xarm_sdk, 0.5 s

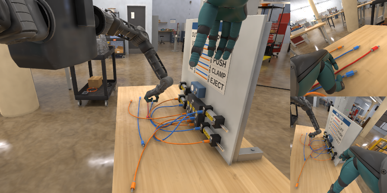R 512 -244 513, -17 7 -98, 39 92 0, 96, tips 15 -12 123, 21 106 124, 4 106 125, -13 107 122. L 243 547 31, -3 27 -96, 100 10 -1, 9, tips 17 -30 106, 18 -64 108, 7 -43 74, -10 -40 66. Base. Camera 478 -629 575, -22 90 -38, 97 24 0
right.set_servo_cartesian([511.6, -243.5, 513.3, -179.9, -10.3, 157.1])
right.set_gripper_position(850)
right.move_thumb(15.0, -12.1, 123.1)
right.move_index(21.1, 105.7, 124.2)
right.move_middle(4.0, 106.3, 125.3)
right.move_ring(-12.5, 106.7, 121.6)
left.set_servo_cartesian([242.9, 547.5, 30.8, -179.7, -15.7, 95.4])
left.set_gripper_position(80)
left.move_thumb(17.4, -29.7, 106.5)
left.move_index(17.5, -64.4, 108.0)
left.move_middle(6.5, -43.1, 74.2)
left.move_ring(-9.7, -40.2, 66.0)
base.move(0.0, 0.0, 0.0)

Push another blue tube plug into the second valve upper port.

right.set_servo_cartesian([511.8, -243.3, 513.2, -179.9, -10.4, 157.1])
right.move_thumb(14.9, -12.0, 123.1)
left.set_servo_cartesian([241.5, 571.6, 8.9, -180.0, -16.3, 92.7])
left.move_thumb(17.7, -29.5, 106.4)
left.move_index(17.4, -64.2, 108.0)
left.move_middle(6.5, -43.3, 73.7)
left.move_ring(-9.8, -40.2, 65.4)
